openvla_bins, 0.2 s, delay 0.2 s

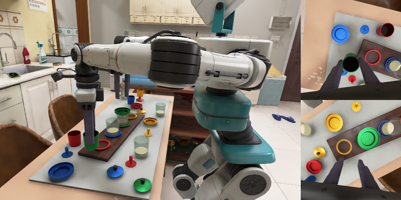R -144 -23 960, -5 94 32, -75 18 -64, 44. L -193 116 611, -5 95 32, -20 -33 92, 48. Base. Camera 439, 4 -95 -32

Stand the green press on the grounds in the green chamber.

123 111 161 129 128 129 63 134 113 152 128 128 128 86 128 128 128
